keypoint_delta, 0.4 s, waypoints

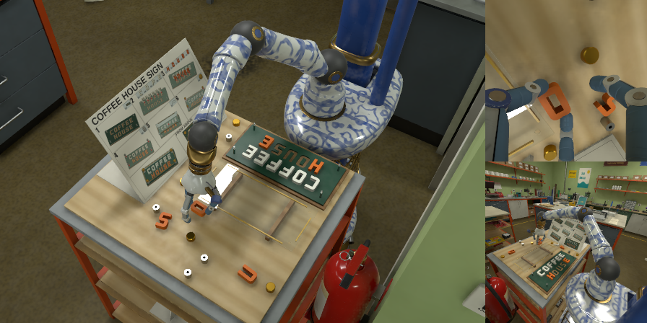R -119 1152 736, -12 97 -23, -99 -12 -1, 55, tips 0 -33 147, 36 20 147, -28 17 147. Base. Camera 1209, 1 79 62, 100 -1 0

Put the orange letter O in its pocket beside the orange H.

R585479553506500537550508481t500509498i500500500m508489496 B500500500
